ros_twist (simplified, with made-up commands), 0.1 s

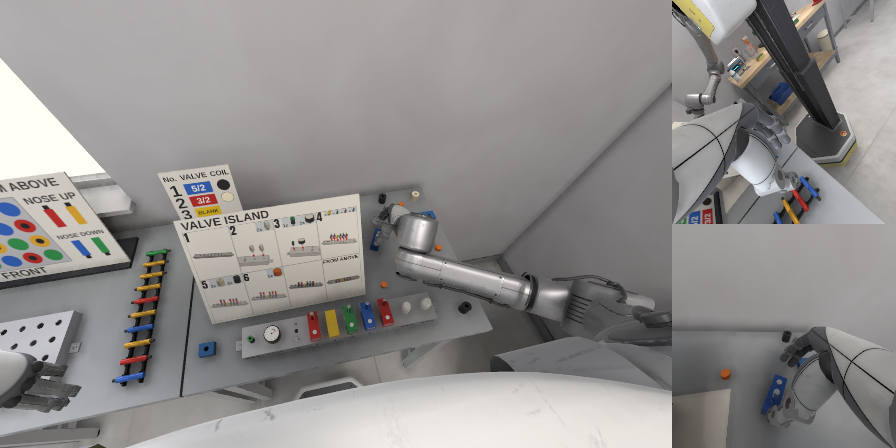R 556 -230 73, 18 30 -94, 86 -51 0, 73, tips 11 6 134, 26 95 136, 7 95 135, -11 43 71. L 256 464 202, 0 0 -100, 36 93 0, 45, tips 14 -20 134, 26 -81 136, 6 -81 135, -11 -44 71. Base. Head -11 54. Camera 125 -12 753, 57 -11 -81, -19 -98 0

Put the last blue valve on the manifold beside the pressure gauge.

right_twist: {linear: {x: 0.003, y: -0.001, z: -0.082}, angular: {x: 0.00, y: 0.00, z: 0.00}}
right_gripper: {position: 0.073}
right_thumb: {thumb_x: 0.000, thumb_y: 0.000, thumb_z: 0.000}
right_index: {index_x: 0.000, index_y: 0.000, index_z: 0.000}
right_middle: {middle_x: 0.000, middle_y: 0.000, middle_z: 0.000}
right_ring: {ring_x: 0.000, ring_y: 0.000, ring_z: 0.000}
left_twist: {linear: {x: 0.000, y: 0.000, z: 0.000}, angular: {x: 0.00, y: 0.00, z: 0.00}}
left_gripper: {position: 0.045}
left_thumb: {thumb_x: 0.000, thumb_y: 0.000, thumb_z: 0.000}
left_index: {index_x: 0.000, index_y: 0.000, index_z: 0.000}
left_middle: {middle_x: 0.000, middle_y: 0.000, middle_z: 0.000}
left_ring: {ring_x: 0.000, ring_y: 0.000, ring_z: 0.000}
cmd_vel: {linear: {x: 0.000, y: 0.000}, angular: {z: 0.00}}
head: {pan: 0.00, tilt: 0.00}
